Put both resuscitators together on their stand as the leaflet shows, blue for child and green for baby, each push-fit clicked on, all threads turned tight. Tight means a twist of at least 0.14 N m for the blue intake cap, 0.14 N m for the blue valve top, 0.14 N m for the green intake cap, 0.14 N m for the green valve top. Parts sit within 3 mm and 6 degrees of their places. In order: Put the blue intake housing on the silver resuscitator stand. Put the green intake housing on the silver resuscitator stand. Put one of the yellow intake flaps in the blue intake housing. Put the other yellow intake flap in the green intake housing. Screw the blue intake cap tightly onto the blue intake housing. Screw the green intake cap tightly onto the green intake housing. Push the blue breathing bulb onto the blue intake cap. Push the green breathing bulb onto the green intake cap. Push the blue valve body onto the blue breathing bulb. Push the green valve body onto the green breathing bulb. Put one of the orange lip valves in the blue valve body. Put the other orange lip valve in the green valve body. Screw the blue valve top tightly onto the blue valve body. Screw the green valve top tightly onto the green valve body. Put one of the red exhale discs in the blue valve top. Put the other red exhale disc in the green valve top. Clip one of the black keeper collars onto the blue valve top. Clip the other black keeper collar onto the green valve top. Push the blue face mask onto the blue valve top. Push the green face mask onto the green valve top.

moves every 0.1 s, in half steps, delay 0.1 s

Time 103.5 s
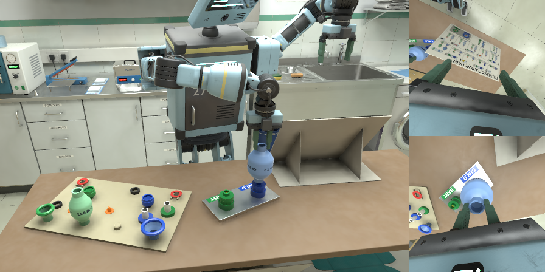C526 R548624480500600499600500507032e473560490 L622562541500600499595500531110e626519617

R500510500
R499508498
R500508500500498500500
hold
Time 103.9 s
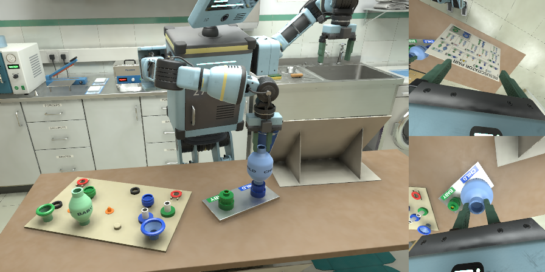C526 R548626480500600499600500507032e472561490 L622562541500600499595500531110e626519617

R500504500
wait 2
R500512500
R500520500
R500528500
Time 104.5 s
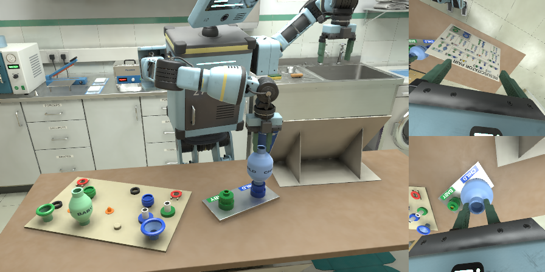C526 R548626480500600499600500508032e473562490 L622562542500600499595500531110e626519617

R500534500
hold
hold
hold
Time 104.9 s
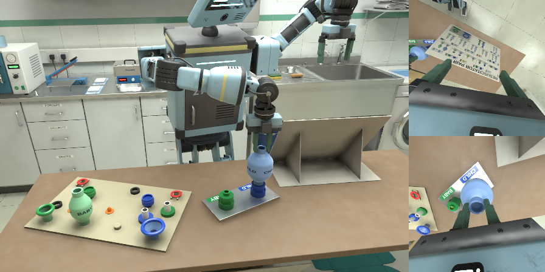C526 R548626481500600499600500508032e473562490 L622562542500600500595500531110e626519617

hold
R499522498
R499512498
R499506498
R497502499
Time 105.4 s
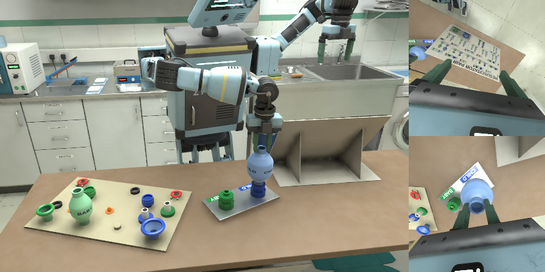C526 R548626480500600499600500508032e473562490 L622562541500600500595500531110e626519617

R498500501
hold
hold
hold
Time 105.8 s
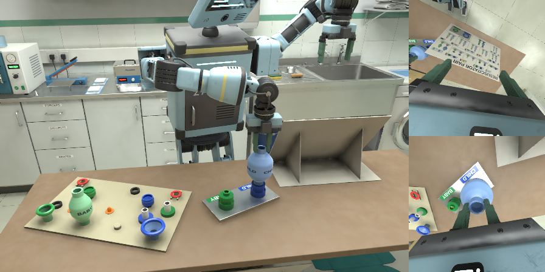C526 R548626480500600499600500508032e472562490 L622562541500600499595500531110e626519617

R500502500500500500515
hold
hold
hold
